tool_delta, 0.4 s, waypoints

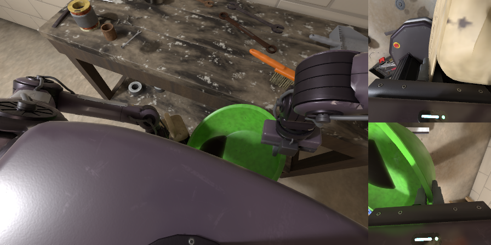R 271 448 106, 24 95 -21, 91 -29 -30, 10. L -82 729 146, 7 98 -17, 91 0 42, 3. Head 23 66. Camera 1382, 0 91 41, 100 0 0

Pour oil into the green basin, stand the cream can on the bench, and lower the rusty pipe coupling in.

R497496482498500500490 L500500499499501500497 E500500
